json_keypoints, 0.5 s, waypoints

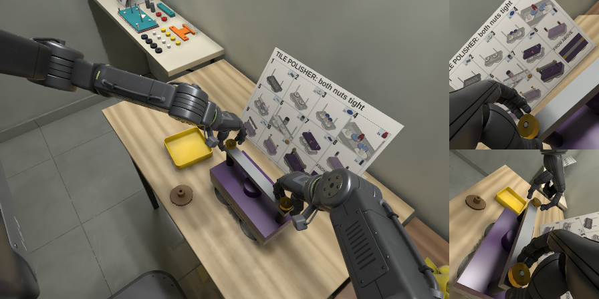R 497 -99 169, -4 -2 -100, 22 98 -3, 36, tips 13 15 105, 20 64 105, 6 63 105, -9 34 54, -18 33 48. L 504 114 169, 2 -1 -100, -100 8 -2, 36, tips 13 -15 105, 20 -63 105, 5 -63 105, -8 -34 55, -18 -33 50. Base. Camera 213 -239 724, 38 49 -79, 80 -60 0
{"right": {"points": [501.6, -96.6, 289.1, 491.3, -126.4, 169.9, 503.4, -71.3, 168.5], "thumb": [12.7, 14.5, 104.5], "index": [20.4, 63.7, 105.2], "middle": [5.6, 63.4, 105.0], "ring": [-8.5, 33.5, 53.9], "little": [-18.3, 33.2, 48.2]}, "left": {"points": [502.3, 114.5, 289.1, 476.3, 116.0, 168.7, 531.9, 111.8, 169.6], "thumb": [12.6, -15.0, 104.6], "index": [19.8, -63.5, 105.5], "middle": [5.0, -63.4, 105.3], "ring": [-7.9, -34.1, 55.4], "little": [-17.7, -32.7, 49.8]}, "base": [0.0, 0.0, 0.000]}

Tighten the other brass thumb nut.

{"right": {"points": [501.2, -97.4, 291.0, 496.4, -125.3, 171.0, 498.0, -68.9, 171.1], "thumb": [12.2, 14.1, 104.5], "index": [20.3, 63.9, 105.2], "ring": [-8.5, 33.5, 55.3], "little": [-17.4, 33.2, 49.8]}, "left": {"points": [501.4, 115.2, 290.3, 478.4, 108.9, 169.4, 532.6, 121.2, 171.3], "thumb": [12.5, -15.2, 104.6], "index": [19.8, -63.3, 105.4], "middle": [5.0, -63.5, 105.2], "ring": [-7.9, -34.2, 55.4], "little": [-17.3, -32.5, 50.2]}, "base": [-0.2, 0.0, 0.000]}
